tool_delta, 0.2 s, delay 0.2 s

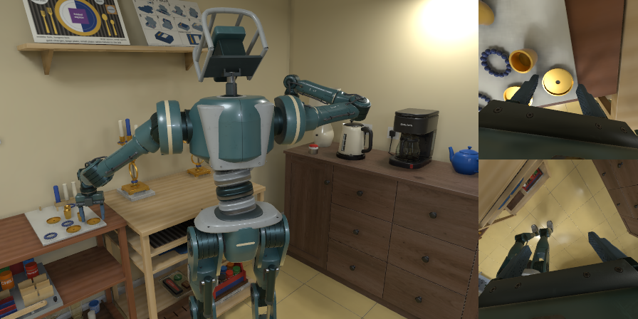R 228 287 1444, 0 100 0, 97 0 25, 110. L -677 664 1334, 0 100 0, 97 0 26, 73. Base. Camera 696, 0 28 96, 100 2 0

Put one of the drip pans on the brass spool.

R500500500 L500500509500500500500 B500500500
